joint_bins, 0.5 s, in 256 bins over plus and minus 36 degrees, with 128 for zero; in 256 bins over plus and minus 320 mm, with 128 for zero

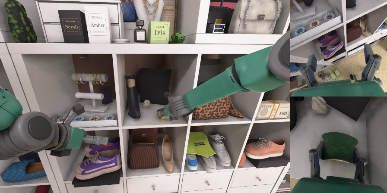R joints 125 -2 24 79 67 16 101, 750 -94 248, 77 15 -61, 19 -98 0, 71. L joints 161 9 14 139 19 28 153, 486 216 290, 75 -13 -65, -17 -98 0, 116. Torso joints 396. Base. Head 2 20. Camera 137 5 581, 94 3 -35, 3 -100 0

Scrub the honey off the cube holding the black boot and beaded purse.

127 119 119 120 143 120 122 154 127 128 128 127 128 128 128 255 128 128 128 128 128 128
